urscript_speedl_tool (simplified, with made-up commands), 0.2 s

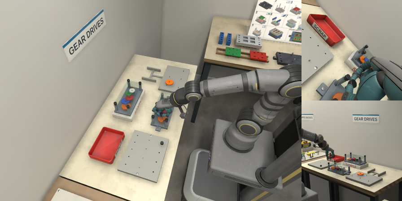R 42 698 519, -4 100 2, -95 -5 30, 1, tips 15 30 89, 16 50 91, 5 38 52. Base. Camera 791, -1 75 66, 100 1 0

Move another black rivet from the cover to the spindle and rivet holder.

speedl(in_tool([0.219, -0.052, 0.070, 0.00, 0.00, 0.00]), a=5)
rq_move(255)
set_thumb([0.000, 0.006, -0.006])
set_index([0.002, -0.006, -0.007])
set_middle([0.000, 0.000, 0.000])
set_base([0.000, 0.000, 0.00])
